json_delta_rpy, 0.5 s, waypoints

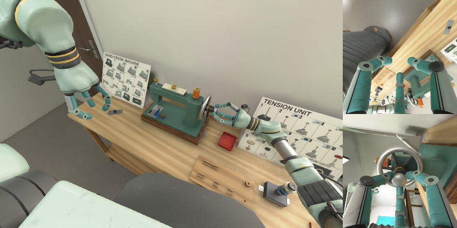R 605 -33 214, 17 99 0, -39 7 -92, 30, tips 0 -24 147, 21 11 147, -19 11 147. L 304 349 398, -1 0 -100, 50 86 -1, 40, tips 0 28 146, 24 -14 147, -24 -14 146. Base. Head 19 48. Camera 100 27 700, 63 22 -74, 32 -95 0

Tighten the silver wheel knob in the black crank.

{"right": {"position": {"x": 0.6, "y": -0.8, "z": -0.5}, "rotation": {"roll": -5.6, "pitch": -28.1, "yaw": 1.3}, "grip": 0.28, "thumb": {"thumb_x": 0.0, "thumb_y": -3.9, "thumb_z": 0.1}, "index": {"index_x": 3.5, "index_y": 1.4, "index_z": -0.1}, "middle": {"middle_x": -4.7, "middle_y": 3.0, "middle_z": 0.0}}, "left": {"position": {"x": 0.6, "y": -0.2, "z": -0.1}, "thumb": {"thumb_x": 0.0, "thumb_y": -0.6, "thumb_z": 0.0}, "index": {"index_x": 0.1, "index_y": -0.1, "index_z": -0.1}, "middle": {"middle_x": 0.7, "middle_y": -0.3, "middle_z": 0.0}}}
